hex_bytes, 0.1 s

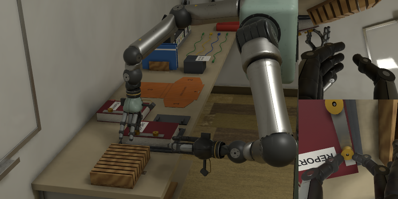R -113 881 1846, -3 100 -6, -40 -6 -91, 13, tips 0 -17 144, 23 85 142, 0 14 146, -23 84 142. L 38 818 1568, -89 7 44, -43 -37 -82, 15, tips 0 18 144, 23 -15 146, 0 -15 146, -23 -15 146. Base. Camera 956, -2 38 93, 100 6 0

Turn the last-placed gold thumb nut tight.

8008008008057F885FFFF8007F38008008008008008008008007F3802800800800800800800E1B800800800800800800800800800800800800800800800
